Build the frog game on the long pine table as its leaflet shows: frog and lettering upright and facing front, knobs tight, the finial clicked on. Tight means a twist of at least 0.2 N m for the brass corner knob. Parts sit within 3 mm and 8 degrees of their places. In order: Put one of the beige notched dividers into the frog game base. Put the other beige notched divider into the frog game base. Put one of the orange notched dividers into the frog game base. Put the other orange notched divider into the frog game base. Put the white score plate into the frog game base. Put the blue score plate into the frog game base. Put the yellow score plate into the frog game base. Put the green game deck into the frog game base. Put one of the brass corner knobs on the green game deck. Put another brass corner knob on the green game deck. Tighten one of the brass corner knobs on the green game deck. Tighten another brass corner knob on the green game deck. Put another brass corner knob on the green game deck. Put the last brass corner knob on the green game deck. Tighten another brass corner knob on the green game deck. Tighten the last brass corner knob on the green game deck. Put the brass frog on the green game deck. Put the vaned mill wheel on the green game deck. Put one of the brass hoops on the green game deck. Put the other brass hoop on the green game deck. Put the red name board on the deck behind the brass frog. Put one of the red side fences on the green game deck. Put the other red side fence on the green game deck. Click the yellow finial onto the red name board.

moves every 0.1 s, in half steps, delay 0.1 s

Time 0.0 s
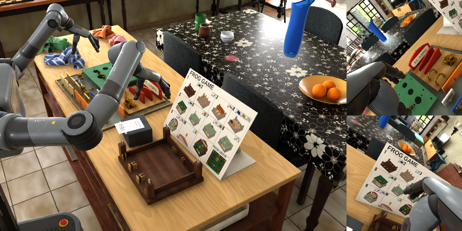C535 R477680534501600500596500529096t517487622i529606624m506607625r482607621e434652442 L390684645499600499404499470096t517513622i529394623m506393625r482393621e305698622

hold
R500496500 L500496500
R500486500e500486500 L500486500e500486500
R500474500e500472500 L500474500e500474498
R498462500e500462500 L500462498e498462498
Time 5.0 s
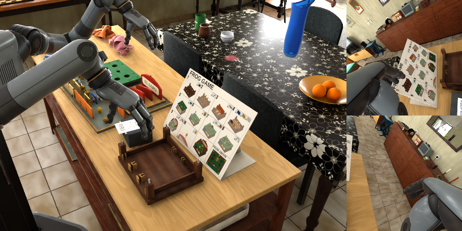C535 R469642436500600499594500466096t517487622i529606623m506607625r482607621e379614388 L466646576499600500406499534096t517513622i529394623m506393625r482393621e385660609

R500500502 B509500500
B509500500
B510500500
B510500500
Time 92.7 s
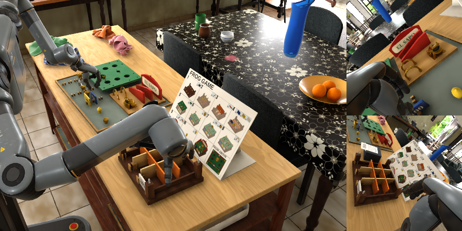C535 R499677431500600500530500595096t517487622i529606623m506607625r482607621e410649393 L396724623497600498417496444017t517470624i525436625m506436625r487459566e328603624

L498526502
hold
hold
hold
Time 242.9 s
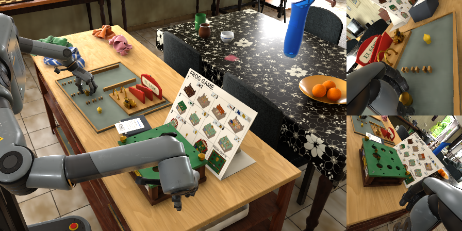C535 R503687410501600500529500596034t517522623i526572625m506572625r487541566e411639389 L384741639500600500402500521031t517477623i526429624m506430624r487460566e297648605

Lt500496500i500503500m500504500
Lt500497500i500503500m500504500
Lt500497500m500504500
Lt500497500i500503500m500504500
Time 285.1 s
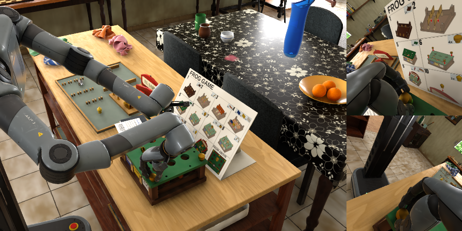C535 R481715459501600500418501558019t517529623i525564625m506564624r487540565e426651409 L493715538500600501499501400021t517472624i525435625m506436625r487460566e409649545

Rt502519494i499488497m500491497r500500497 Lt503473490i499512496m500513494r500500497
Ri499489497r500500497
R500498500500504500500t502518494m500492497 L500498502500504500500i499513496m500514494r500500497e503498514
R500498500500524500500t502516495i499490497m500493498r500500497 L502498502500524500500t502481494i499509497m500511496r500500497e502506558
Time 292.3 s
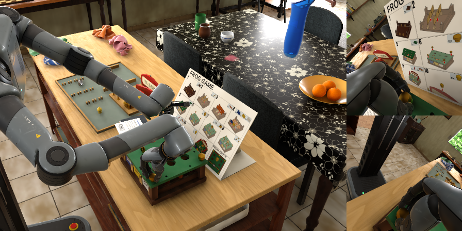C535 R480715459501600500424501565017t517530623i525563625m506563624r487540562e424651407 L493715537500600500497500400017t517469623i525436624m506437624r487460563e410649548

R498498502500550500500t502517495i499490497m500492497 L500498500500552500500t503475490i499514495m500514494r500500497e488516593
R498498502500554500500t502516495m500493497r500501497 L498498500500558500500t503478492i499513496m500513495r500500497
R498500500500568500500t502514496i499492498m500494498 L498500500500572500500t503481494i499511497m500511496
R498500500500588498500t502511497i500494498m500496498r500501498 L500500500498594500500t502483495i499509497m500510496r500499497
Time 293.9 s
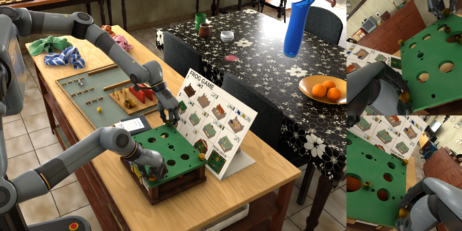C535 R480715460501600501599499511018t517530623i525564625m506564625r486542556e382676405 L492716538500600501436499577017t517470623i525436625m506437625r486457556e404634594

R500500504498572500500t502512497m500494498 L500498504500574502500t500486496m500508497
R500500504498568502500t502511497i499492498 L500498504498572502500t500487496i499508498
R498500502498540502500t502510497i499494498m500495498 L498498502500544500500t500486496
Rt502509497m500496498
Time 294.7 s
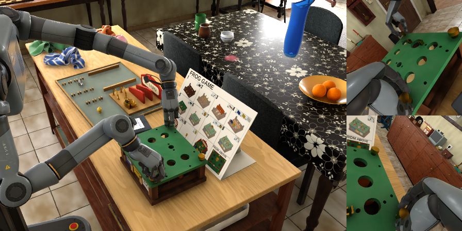C535 R480715460501600500592499462019t517529623i525564625m506564625r486542556e384683418 L492716538500600500484500599018t517470623i525436625m506437625r486457556e409640580

Rt503514496i499491497
Rt502509498i500494499m500495499 Lt501492498i500504499m500505498
R498500502500496500500t500503500i500498500m500499500 L498500502500496500500t500498500i500501500m500502500
R498500502500494500500t500499500i500501500m500501500 L498500502500494500500t500501500i500499500m500499500
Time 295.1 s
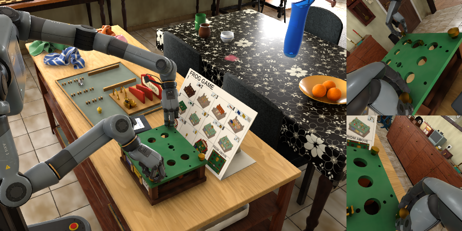C535 R480715460501600500593499462018t517529623i525564625m506564625r486542556e384683417 L492716538500600500484500599018t517471623i525436625m506436625r486457556e409640580

R498500502500490502500t500499500i500501500m500502500 L498500502500490500500t500501500i500499500m500499500
R498500502500484502500t500498500i500502500m500502500 L500500502502484500500t500502500i500498500m500498500
R498500500500468500500t500497500i500502500m500502500 L500500502502466500500t500502500i500498500m500498500
R498500498500450498500t500495499i501507499m500505499r500499502e492470446 L498500502500450500500t500505500i501494500m500494500r500501502
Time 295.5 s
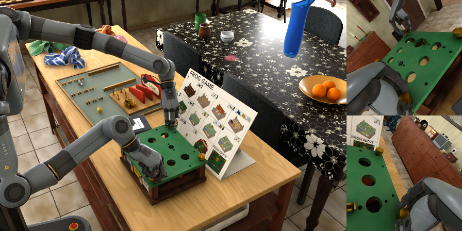C535 R480715461500600500596500473023t517528624i525566625m506567625r486542556e383682414 L492716538499600501473499596023t516473623i525434625m506434625r486457556e407640586

R498498498500440500500t500496500i501506499r500499505 L498498500500442498500i501494499m500495499r500501505
R498498498500434500500t500497500i500504500m500503500r500497506 L498498498500438498500r500501505
R500498498502430500500i500501500r500498506 L500500498498436500500i500499500r500501505e478496534
R500500498502430500500r500499505 L500500498498436500500i500501500r500501505
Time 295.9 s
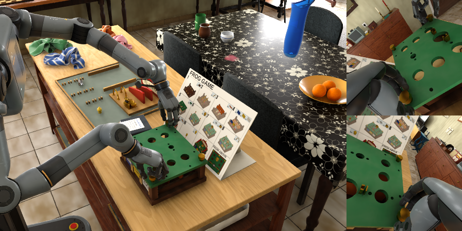C535 R480715461500600499598500520033t516523623i526572625m506571624r487540562e384672400 L491716539499600501433498574033t516477623i526427624m506429624r487458561e402638596

R502500498502430500500r500501504 L500502496500436498500r500501504
R502498498502430500500 L500502496500436498500r500501504
R500498496500420502500 L500500498500426498500
R500500496500408502500r500500501 L502500498500414498500
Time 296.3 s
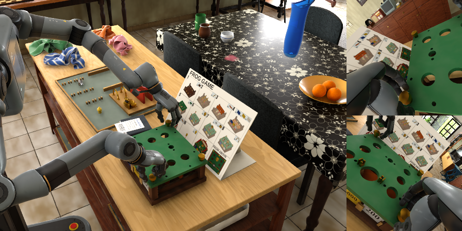C535 R480715460501600499579500562033t516523623i526571625m506571625r487540566e389662392 L491716538499600501408499540032t516477623i526429624m506429624r487459565e398642597

R504498496502402502500e570450499 L504500498500408498500
R506496498502398502500 L504502500500404500500
R504496500502394502500 L502502500500402500500e525530426
R502496500502392502500 L502502500502400502500
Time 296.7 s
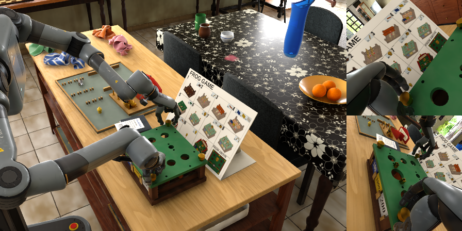C535 R480715459501600499507501600033t516523623i526571625m506571625r487540567e408650393 L492716537500600499406500465032t516477623i526429624m506429624r487460567e399655584

R502496500502390502500 L502500500502400502500
R502498500500390502500 L500500500502400502500
R502498502500418502500 L500500500502406502500e534484387
R502498502500464502500 L498500498502418502500
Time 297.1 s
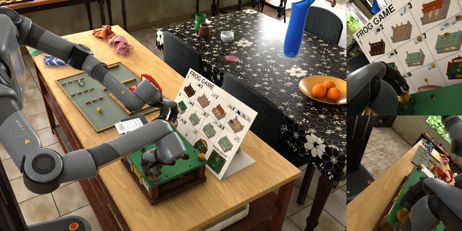C535 R480715459501600500440501580033t516523623i526571625m506571625r487540567e420651403 L493715538500600500448500415032t516477623i526429624m506429624r487460567e404656567

L496500498502428502500e531450396
L494498498502452502500
hold
hold
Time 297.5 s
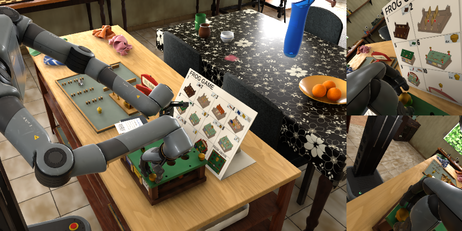C535 R480715459501600500428500569033t516523623i526571625m506571625r487540567e423651407 L493715538500600501497501400032t516477623i526429624m506429624r487460567e410648547

L500500502500500500500
hold
hold
hold
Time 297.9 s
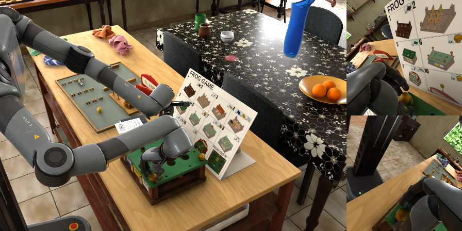C535 R480715460500600500428500569033t516523623i526571625m506571625r487540567e424651407 L493715538500600501499501400032t516477623i526429624m506429624r487460567e410648546

hold
hold
R498500500
hold
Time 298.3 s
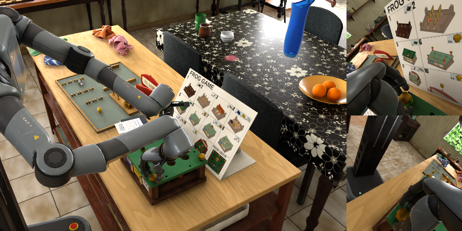C535 R480715459500600500428500569033t516523623i526571625m506571625r487540567e424651407 L493715538500600501498501400032t516477623i526429624m506429624r487460567e410648546

hold
Rt500501500i500499500m500498500 Lt501499500i500501500m500501500
Rt500505500i500495500m500495500 Lt501495500i500504500m500504500
Rm500495500
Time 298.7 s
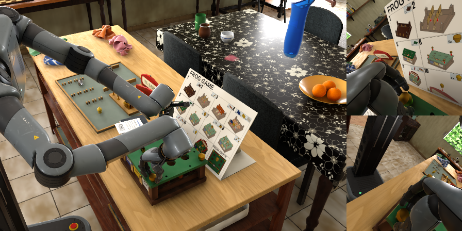C535 R480715459500600500428500569032t516523623i526571625m506570625r487540567e423651406 L493715537500600501498501400032t517477623i526429624m506429624r487460567e410648546

Rt500504500i500495500m500495500 Lt500496500i500504500m500504500
Rt500504500i500495500m500496500 Lt500496500i500504500m500504500
Rt501500500i500499500m500499500 Li500504500m500504500
Rt501511497i500495499m500495498r500500498 Lt500495499i500502500
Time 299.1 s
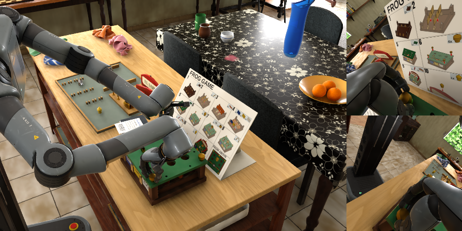C535 R480715459500600500428500569021t516527624i525565625m506565625r487540567e423651406 L493715537500600501498501400021t517472624i525434624m506434624r487460567e410648546

Rt503522492i499490496m500490495r500500497 Lt501482494i499508497m500508496r500500497
Rt503528489i499487495m500487494 L500500500500502500500t503470488i499514495m500513494
R498498500500518500500t503526490r500500497 L500500500500520500500t504470488i499514495m500513494r500500497
R498498502500542500500t502522493i499489497m500488496r500500497 L498498502500544500500t504469487i499516495m500515494r500500497
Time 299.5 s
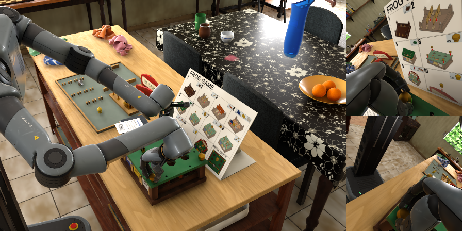C535 R480715459500600500429500570017t517530623i525563624m506564624r487540564e423651406 L493715537500600501496501400017t517469623i525436624m506436624r487460564e410648546

R498498502498556498500t503523492m500487495 L498498502498558500500r500500497
R498498502498564498500t503522493i499490497m500488496r500500497 L498500502498566500500t504472488i499515495m500514494r500500497
R498498500500580500500t503520493m500489496 L498500502500584500500t503474490i499513496m500512495r500500497
R498498500500596500500t502517495i499493498m500491497r500500497 L498500502500602500500t503478492i499511497m500510496
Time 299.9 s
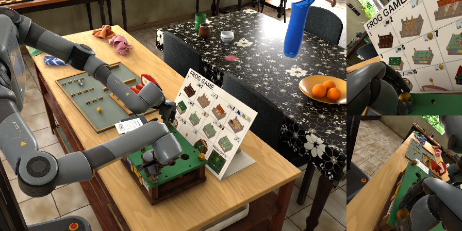C535 R480715459500600499477501597017t516530623i525563624m506564624r487541560e412652396 L492716537499600501443500418016t517469623i525436624m506436624r487459560e405654570

R498500500500602498500r500501497 L498500502500608500500t503481494i499509498m500509497r500499497
R498500500500602498500m500491496 L498500502500608500500t502484495i499508498m500507497
R498500500500596498500 L498500504498604500500t501486496i499507498m500506498e472468582
R498500502500594498500t502515496r500501499e439532494 L498500502498602500500t501488497i500506498m500505498r500499499
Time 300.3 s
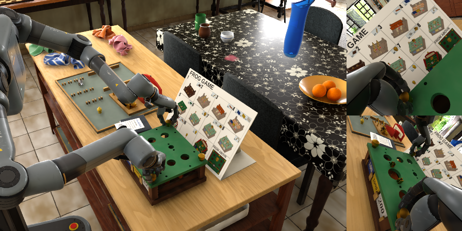C535 R480715460501600499550500587018t516530623i525563624m506564625r487541557e398650387 L492716537500600501401500484017t517470623i525436625m506436624r487459557e398651590

R498500502500588500500t502514496i499493498m500491497 L498500502498596500500t501489497
R498500502500584500500m500492497r500501499 L496500502498590502500t501488496r500499499
R500500502498578498500 L498500502500582500500t501486496i499507498m500506498
R498500500498570498500t502513496i500494498 L498500504500570500500t501483494i499509497m500508496
